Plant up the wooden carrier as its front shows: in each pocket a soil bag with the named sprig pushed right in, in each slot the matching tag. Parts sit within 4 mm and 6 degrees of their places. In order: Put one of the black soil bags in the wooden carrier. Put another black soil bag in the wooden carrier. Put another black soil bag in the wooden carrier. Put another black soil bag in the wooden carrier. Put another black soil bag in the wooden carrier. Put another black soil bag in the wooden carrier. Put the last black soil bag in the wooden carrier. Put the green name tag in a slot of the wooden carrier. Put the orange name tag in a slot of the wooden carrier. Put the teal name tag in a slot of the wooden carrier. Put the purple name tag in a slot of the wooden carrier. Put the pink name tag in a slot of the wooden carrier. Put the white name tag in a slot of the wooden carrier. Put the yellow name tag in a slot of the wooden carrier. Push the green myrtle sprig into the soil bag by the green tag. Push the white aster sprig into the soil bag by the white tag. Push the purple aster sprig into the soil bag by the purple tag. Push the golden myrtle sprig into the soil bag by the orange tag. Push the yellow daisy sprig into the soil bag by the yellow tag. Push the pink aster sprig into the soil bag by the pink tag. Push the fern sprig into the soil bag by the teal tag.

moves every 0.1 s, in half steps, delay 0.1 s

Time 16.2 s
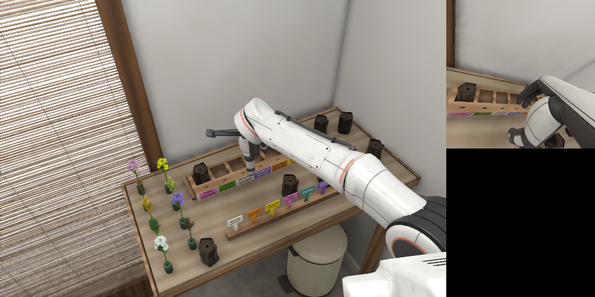C543 R515692438499600500514500599065t521523677i534609678m509609678r486557594l470555584e574619320

R599504479500534498500
R597508481500532498500
R582526483498526496500
R560542489498518496500
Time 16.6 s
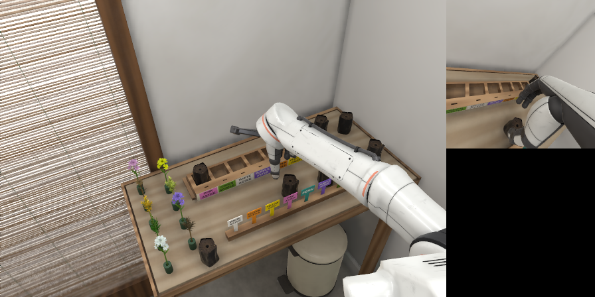C543 R535693434498600501537500593065t521523677i534609678m509609678r486557594l470555584e580618312

R533548492498510498500
R515540496
R506524499
hold
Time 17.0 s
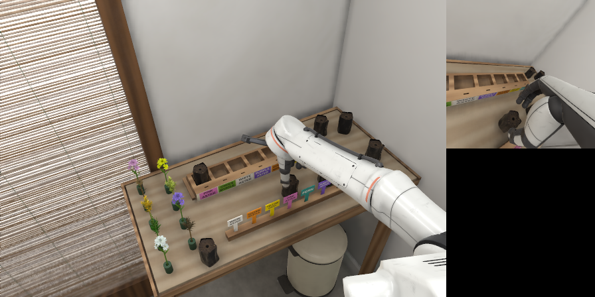C543 R541702433499600500543500590065t521523677i534609678m509609678r486557594l470555584e580618311

hold
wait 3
R498500500
hold
hold
